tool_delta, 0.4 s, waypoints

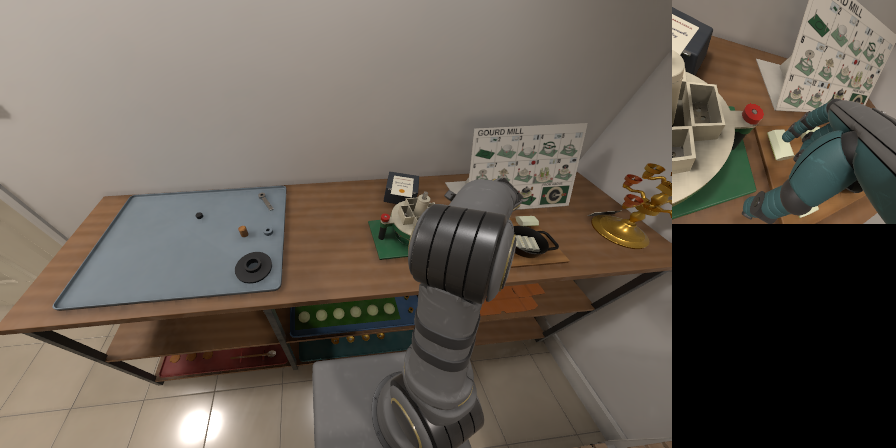R 357 505 484, -13 98 12, 65 -1 76, 43, tips 13 1 104, 13 77 105, 6 36 63. Base. Head -6 47. Camera 661, 0 73 68, 100 0 0

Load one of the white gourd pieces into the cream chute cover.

R411522543480538547491t500506500i500495500m500501500 B500500500 E499500
